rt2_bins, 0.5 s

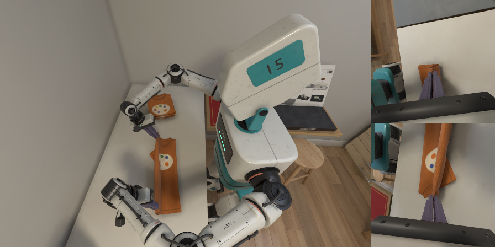R 448 -211 864, -40 0 -91, 91 0 -40, 4. L 448 170 866, -40 0 -91, 91 0 -40, 4. Base. Camera 344 383 1675, -7 -64 -77, -100 9 1

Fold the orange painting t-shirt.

0 134 127 121 128 128 128 255 134 128 121 128 128 128 254 128 128 128
